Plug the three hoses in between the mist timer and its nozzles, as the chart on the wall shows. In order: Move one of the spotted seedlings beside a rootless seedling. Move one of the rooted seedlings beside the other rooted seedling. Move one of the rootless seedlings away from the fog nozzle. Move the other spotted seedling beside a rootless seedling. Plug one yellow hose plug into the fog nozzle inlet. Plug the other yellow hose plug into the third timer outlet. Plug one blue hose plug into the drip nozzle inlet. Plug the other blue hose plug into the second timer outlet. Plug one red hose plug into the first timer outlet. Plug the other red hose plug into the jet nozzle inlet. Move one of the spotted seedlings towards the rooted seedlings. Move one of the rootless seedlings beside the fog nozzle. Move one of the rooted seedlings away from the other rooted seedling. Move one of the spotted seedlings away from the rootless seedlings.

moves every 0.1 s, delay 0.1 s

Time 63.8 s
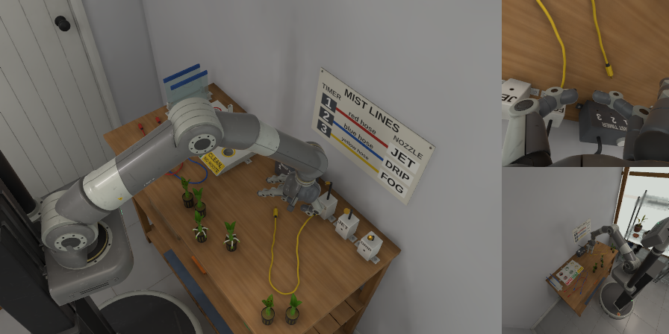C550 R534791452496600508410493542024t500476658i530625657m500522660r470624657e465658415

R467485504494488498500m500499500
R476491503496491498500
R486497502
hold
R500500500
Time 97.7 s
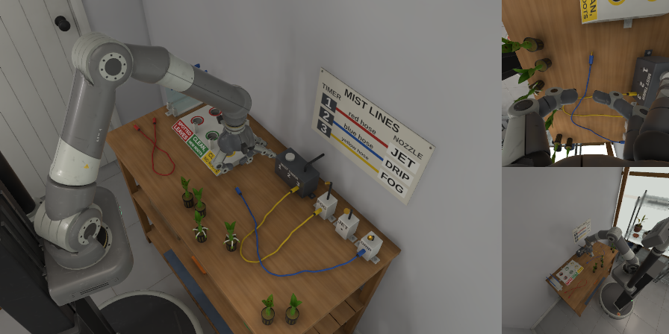C550 R489772475499600499587501550024t500475657i530625657m500522660r470625656e424639438

R507539507
R504542505
R504544504
R503545503
R502544501
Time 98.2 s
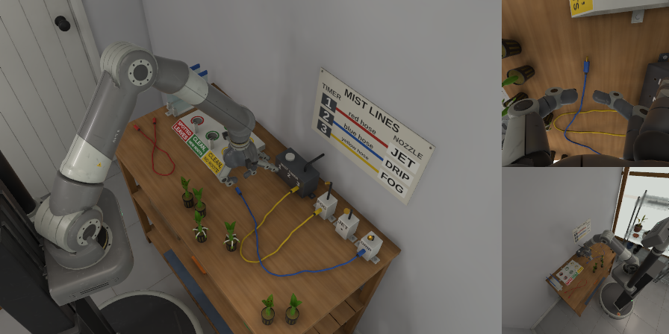C550 R491793478500600499587501549024t500475657i530625657m500522660r470625656e431649446

R501541501
R501537500
R500529500
R500519500
R500509500
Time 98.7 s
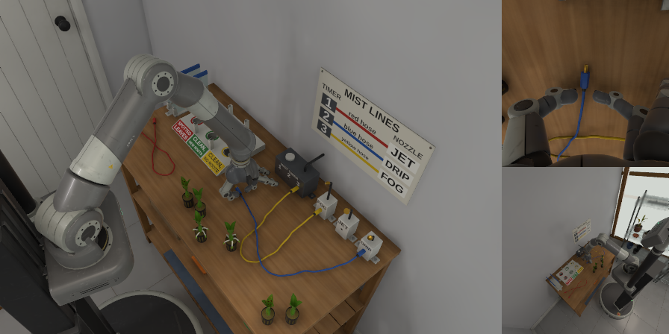C550 R492813478500600499587500549024t500475657i530625657m500522660r470625656e441663453

hold
R500500500501500500500
hold
hold
R500499500t500504500m500496500
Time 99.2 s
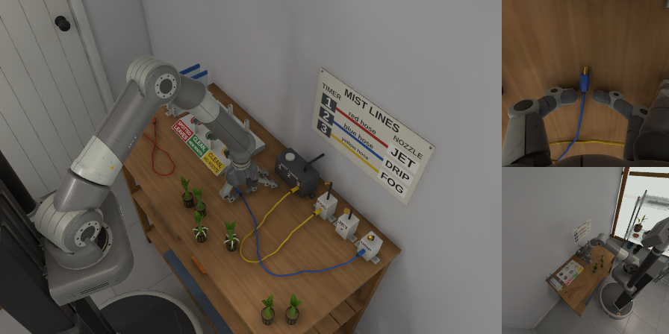C550 R492814478500600500587500549024t500475657i530625657m500522660r470625656e442663453

Rt500505500
Rm500496500
Rt500503500m500496500
Rt500503500m500496500
Rt500503500m500496500
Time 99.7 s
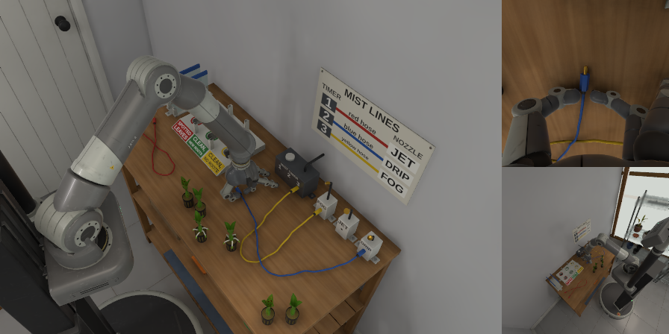C550 R492814478500600500587500549013t500481658i530625657m500516660r470625656e442663453

Rt500503500m500496500
Rt500504500m500496500
Rt500504500m500496500
Rt500504500m500496501
Rt500504500m500496501
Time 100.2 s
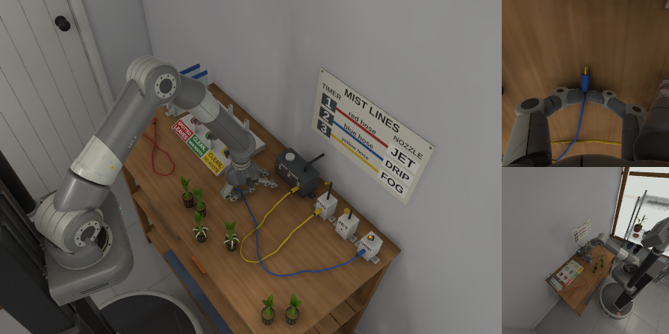C550 R492814478500600500587500549003t500485658i530625657m500511660r470625656e442663453

Rt500499500m500499500
Rt500502498i500497502m500495497r500497502
Rt500505496i500493506m500491493r500493506
Rt500508495i500493506m500488492r500493506
Ri500492506r500492506
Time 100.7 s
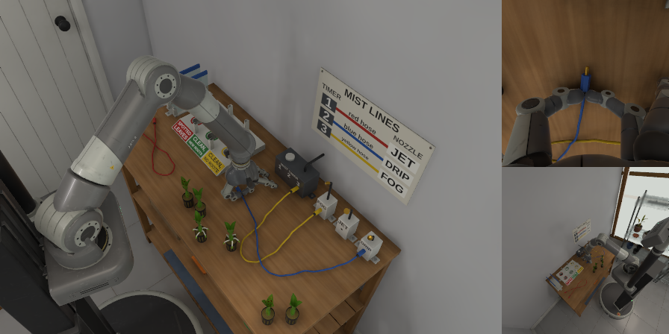C550 R492814478500600500587500549000t500486657i530619661m500509660r470620661e442663453

Rt500508496i500492506m500487493r500492506
Ri500492506r500492506
Ri500492505r500492505
Rt500508495i500492505m500487492r500492505
Ri500492505r500492505
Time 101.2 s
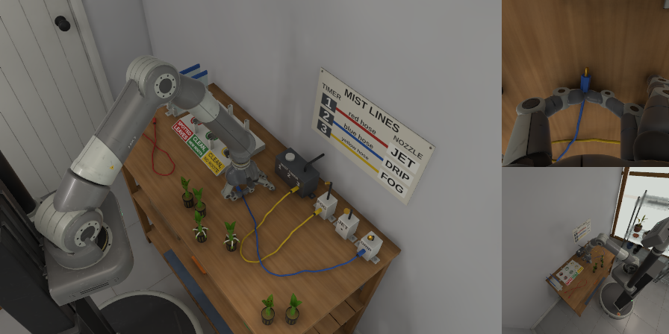C550 R492813478501600501587499549000t500486658i530610668m500509660r470610668e441663452

Ri500492505r500492505
hold
R498500499i500492505r500492505
R498492499499501501500i500492505r500492505e494496501
R499480499499502501500e490489498
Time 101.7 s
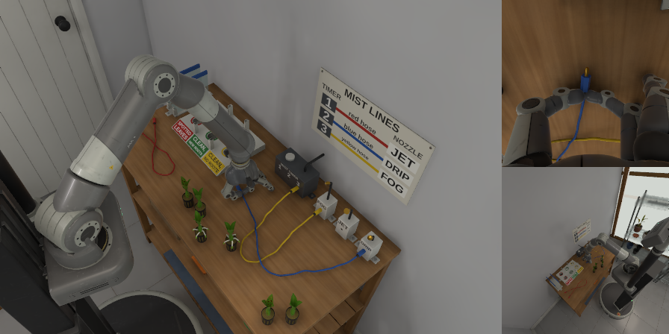C550 R492812478501600501587498549000t500486658i530602673m500509660r470602673e440662452

R502467499500505501500e487481493
R504460498501509501500e486478490
R506465498502516502500
R507474498502521502500
R507483499502523501500
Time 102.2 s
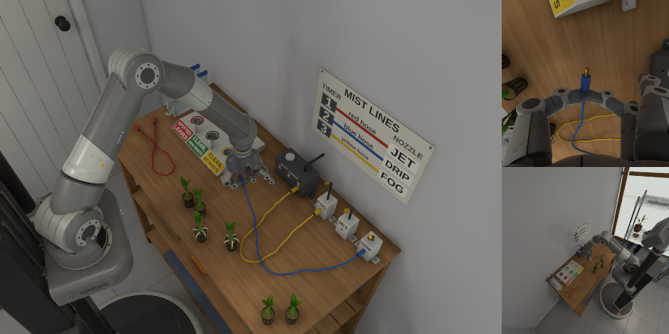C550 R494794478500600503596499527000t500486658i530599675m500509660r470599675e434652448

R506489499502524501500
R505493499502524501500
R506496500502524500500
R506499501502524499500
R506500501502524499500
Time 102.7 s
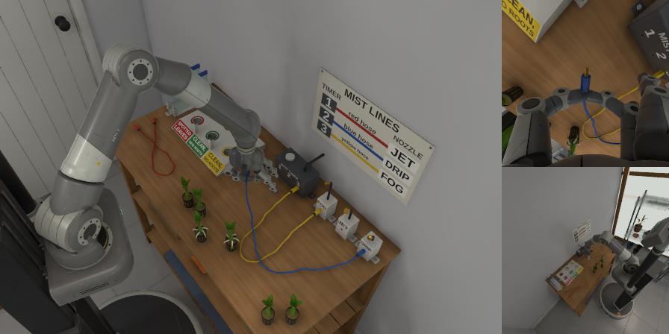C550 R497790478502600507598499480000t500486658i530599675m500509660r470599675e431651449

R509503500502524500500
R513507499501524500500
R519509499499523500500
R525509500498523501500
R529512501497523502500e510533520
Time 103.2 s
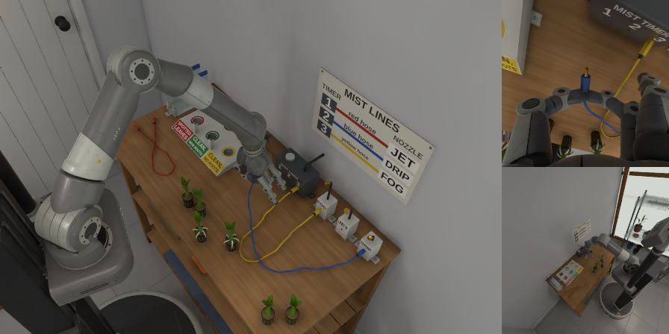C550 R505793478504600506582500442000t500486658i530599675m500509660r470599675e431656454

R532515502497522503500e515538519
R530521505498517503500
R526525506498511501500
R518524506499506500500
R511518506
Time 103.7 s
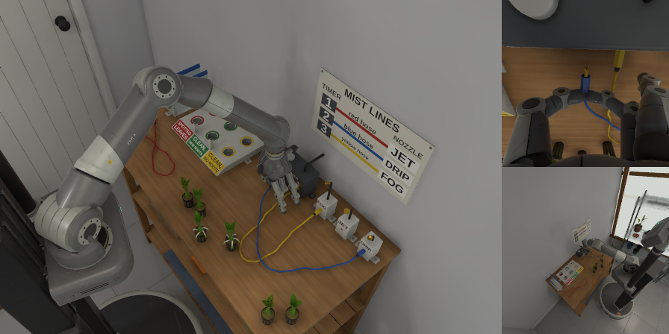C550 R521805480500600499558499419000t500486658i530599675m500509660r470599675e441680463

R505510503
hold
R500499501501500500500
hold
R500500500
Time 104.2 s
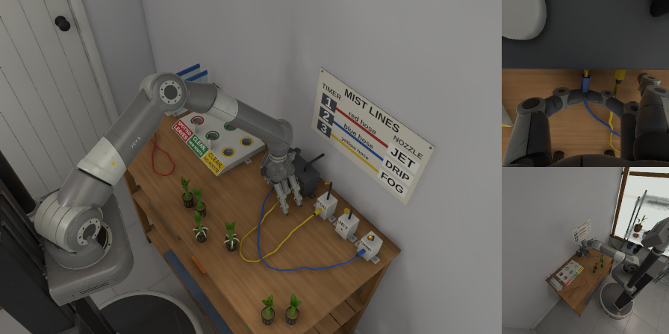C550 R522808481500600500558500419000t500486658i530599675m500509660r470599675e443682463

hold
Rt500510494i500501499m500484490r500500499
R501500501500501500500t500513492m500479486
R503500503499501500500t500514492i500500499r500499500
R505500504i500498501m500478485r500497501
R505500505i500497501
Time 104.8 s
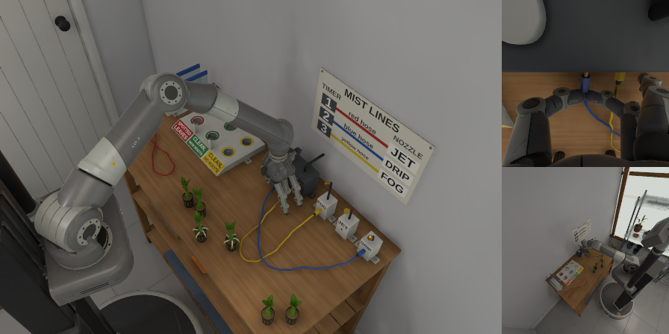C550 R523808482500600500557499418000t500487658i530599675m500509660r470598675e443684463

R505500504t500514491i500496502r500497501
R505500503
R504499502501500499500
R503498501502501498500
hold
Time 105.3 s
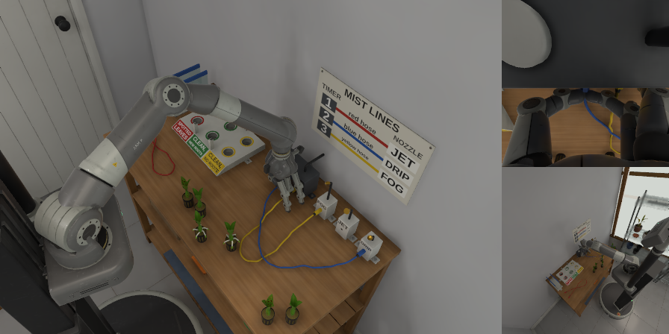C550 R525808484501600500557499418000t500487658i530595676m500509660r470595676e444684463

hold
hold
R503496501503501495500
R504493500506502491500
R506492501506502491500
